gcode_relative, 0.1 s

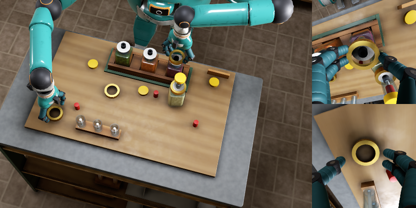R 670 -274 61, 1 0 -100, -98 20 -1, 68, tips 0 -43 146, 12 42 147, -12 42 147. L 375 125 170, 0 0 -100, 35 94 0, 51, tips 0 34 145, 12 -34 146, -12 -34 147. Base. Camera 1229 186 1479, -44 -6 -90, -25 97 6

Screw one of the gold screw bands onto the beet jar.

T1 G91 G1 X-0.7 Y-0.3 Z-6.3 A0.0 B0.0 C0.0 S68.6
T2 G91 G1 X-0.1 Y0.0 Z-2.1 A0.0 B0.0 C0.0 S35.9
